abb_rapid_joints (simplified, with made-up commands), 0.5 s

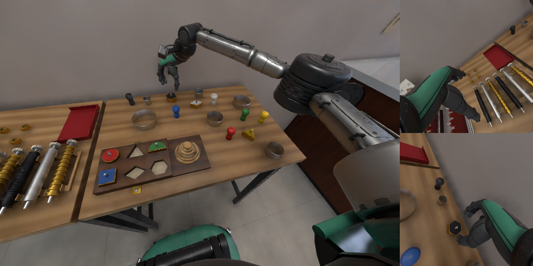R joints 100 22 -85 60 86 -56 0, 703 -53 82, 1 0 -100, 79 61 0, 56, tips 15 12 124, 24 83 125, 7 83 125, -10 40 66, -21 39 60. L joints 115 105 -74 113 93 -81 9, 417 473 228, 0 0 -100, -100 0 0, 96, tips 15 12 123, 21 -106 124, 4 -106 125, -13 -107 122, -28 -104 102. Torso joints 179. Base. Camera 171 -23 397, 60 -21 -77, -26 -96 6
T_ROB_R: MoveAbsJ [99.7,22.4,-84.5,60.2,85.9,-55.7,-0.4], v10, fine, tool0;
T_ROB_R: g_MoveTo 56.3;
T_ROB_R: Set_thumb [15.0,11.6,124.3];
T_ROB_R: Set_index [23.6,82.9,125.3];
T_ROB_R: Set_middle [6.5,82.9,125.3];
T_ROB_R: Set_ring [-9.7,40.3,65.9];
T_ROB_R: Set_little [-20.9,39.1,59.9];
T_ROB_L: MoveAbsJ [115.0,104.6,-74.1,113.2,92.6,-80.8,9.4], v10, fine, tool0;
T_ROB_L: g_MoveTo 96.0;
T_ROB_L: Set_thumb [15.1,12.0,123.1];
T_ROB_L: Set_index [21.1,-105.7,124.2];
T_ROB_L: Set_middle [4.0,-106.2,125.3];
T_ROB_L: Set_ring [-12.5,-106.9,121.6];
T_ROB_L: Set_little [-28.1,-104.4,102.2];
Set_torso [179.0];
Set_base [0.0,0.0,0.0];

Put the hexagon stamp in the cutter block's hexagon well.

T_ROB_R: MoveAbsJ [98.9,22.3,-86.3,59.6,87.0,-53.6,-1.5], v40, fine, tool0;
T_ROB_R: g_MoveTo 56.7;
T_ROB_R: Set_thumb [15.1,11.5,124.3];
T_ROB_R: Set_index [23.6,83.1,125.3];
T_ROB_R: Set_middle [6.5,82.1,125.3];
T_ROB_R: Set_ring [-9.8,40.4,66.0];
T_ROB_R: Set_little [-20.6,39.2,59.9];
T_ROB_L: MoveAbsJ [115.1,104.5,-73.8,113.1,92.7,-81.1,9.4], v10, fine, tool0;
Set_torso [177.4];
Set_base [0.0,-0.1,0.0];
